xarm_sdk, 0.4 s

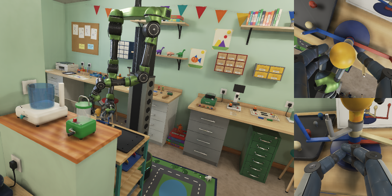R 356 28 794, 86 35 -37, 38 -93 0, 0, tips 0 -3 144, 12 5 146, -12 5 146. L 407 16 882, -13 20 -97, 51 -82 -24, 54, tips 0 36 145, 12 -35 147, -12 -35 147. Base. Camera 1191 1171 1443, -74 -61 -29, -66 75 11
right.set_servo_cartesian([356.3, 27.6, 793.9, 179.7, -68.3, 22.5])
right.set_gripper_position(0)
right.move_thumb(0.0, -3.3, 144.2)
right.move_index(11.5, 4.8, 145.8)
right.move_middle(-11.5, 4.8, 145.8)
left.set_servo_cartesian([407.3, 15.9, 881.9, -166.0, 0.1, 31.9])
left.set_gripper_position(367)
left.move_thumb(0.0, 36.2, 145.3)
left.move_index(11.5, -35.5, 146.7)
left.move_middle(-11.5, -35.3, 146.5)
base.move(0.0, 0.0, 0.0)

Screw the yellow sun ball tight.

right.set_servo_cartesian([355.9, 26.9, 790.8, 179.9, -67.8, 22.2])
right.set_gripper_position(4)
right.move_thumb(0.0, -2.7, 144.0)
right.move_index(11.5, 3.9, 146.0)
right.move_middle(-11.5, 3.9, 146.0)
left.set_servo_cartesian([407.7, 16.4, 881.4, -166.0, 0.2, 31.8])
left.set_gripper_position(300)
left.move_thumb(0.0, 31.2, 145.3)
left.move_index(11.5, -30.5, 146.7)
left.move_middle(-11.5, -30.3, 146.5)
base.move(0.1, -0.1, 0.0)
